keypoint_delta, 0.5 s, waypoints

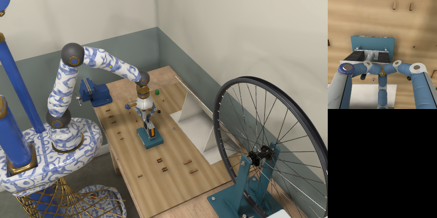R -136 1009 1080, -1 100 -1, 3 1 100, 7, tips 0 -11 132, 10 6 133, -10 6 133. Base. Camera 1140, -3 66 75, 100 4 0

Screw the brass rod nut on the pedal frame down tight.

R501502499488500514512500490t500503497i493496494m506496494 B500500501
